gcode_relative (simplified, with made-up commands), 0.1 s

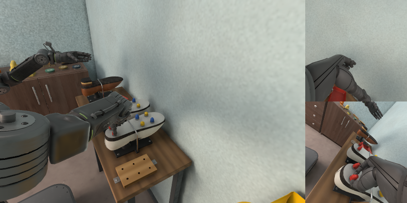R 435 -257 134, -1 -3 -100, 34 94 -3, 4, tips 12 28 104, 13 52 105, 5 37 55, -8 33 50, -18 33 46. L 496 202 301, 51 -85 -9, -86 -52 2, 81, tips 13 10 103, 18 -89 104, 3 -89 105, -11 -90 102, -24 -88 86. Base. Camera 238 -736 592, 53 66 -53, 79 -61 3

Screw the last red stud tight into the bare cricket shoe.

T1 G91 G1 X-0.1 Y0.3 Z-0.2 A0.0 B0.0 C-10.1 S0.0
T1 M100 (middle) 0.0 0.1 -1.2
T1 M100 (ring) 0.1 0.9 -1.1
